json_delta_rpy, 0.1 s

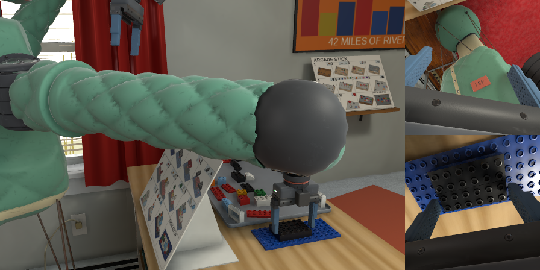R 657 -441 839, 0 0 -100, 94 -34 0, 97. L 364 -90 1310, -21 -15 -97, -72 -65 26, 110. Base. Camera -42 -1020 1336, 55 79 -27, 82 -58 -2

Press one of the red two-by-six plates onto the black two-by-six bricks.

{"right": {"position": {"x": -0.3, "y": 0.2, "z": 4.0}, "grip": 0.94}}
